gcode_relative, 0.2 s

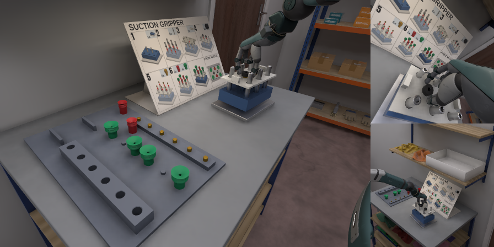R 558 -135 137, 0 0 -100, 96 -29 0, 11, tips 1 28 125, 29 63 125, 6 45 70. Base. Camera 224 507 365, 57 -62 -54, -71 -70 5

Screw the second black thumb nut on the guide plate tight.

G91 G1 X0.0 Y0.0 Z0.0 A0.0 B0.0 C0.0 S0.0
M100 (thumb) 8.1 9.0 -1.2
M100 (index) -5.1 -9.6 -2.7
